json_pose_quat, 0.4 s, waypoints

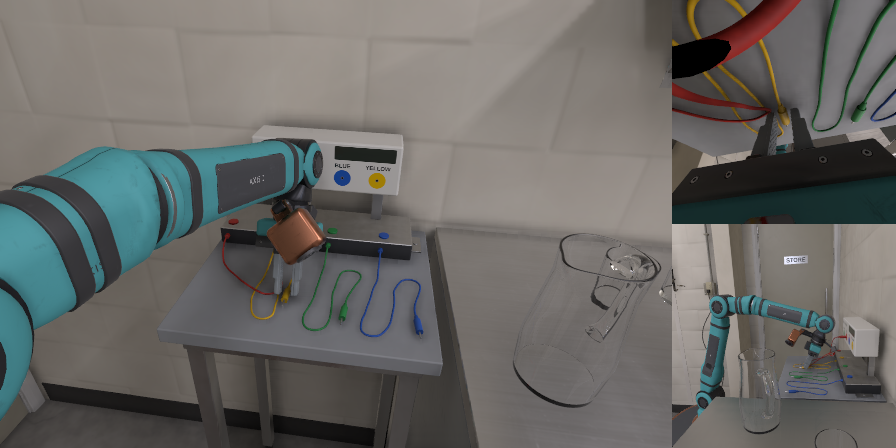R 682 92 919, -38 -16 -91, 38 -92 0, 20. Camera 229 -245 1374, 77 41 -50, 49 -87 3
{"arm": {"position": [0.682, 0.092, 0.919], "rotation": [0.041, 0.960, 0.189, -0.204], "gripper": 0.020}}

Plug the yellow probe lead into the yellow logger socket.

{"arm": {"position": [0.683, 0.092, 0.917], "rotation": [0.041, 0.959, 0.189, -0.206], "gripper": 0.000}}
